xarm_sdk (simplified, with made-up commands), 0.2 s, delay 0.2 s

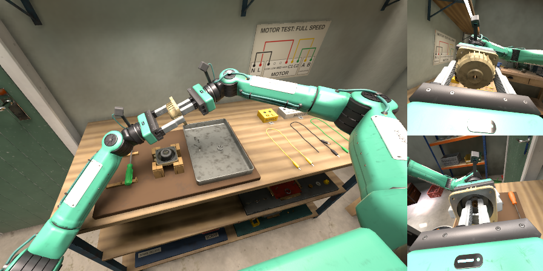R 597 -50 265, -15 94 -31, 99 16 0, 13. L 598 -53 265, 16 -94 30, -99 -17 0, 79. Base. Camera 136 -22 583, 71 -19 -68, -26 -97 0
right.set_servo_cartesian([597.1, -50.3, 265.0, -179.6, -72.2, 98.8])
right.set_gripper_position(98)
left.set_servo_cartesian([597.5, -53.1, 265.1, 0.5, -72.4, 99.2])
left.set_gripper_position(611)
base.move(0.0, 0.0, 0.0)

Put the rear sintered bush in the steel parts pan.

right.set_servo_cartesian([598.3, -56.5, 266.5, -179.8, -72.1, 99.0])
right.set_gripper_position(0)
left.set_servo_cartesian([597.5, -53.9, 265.5, 0.4, -72.5, 99.1])
left.set_gripper_position(534)
base.move(0.0, 0.1, 0.0)
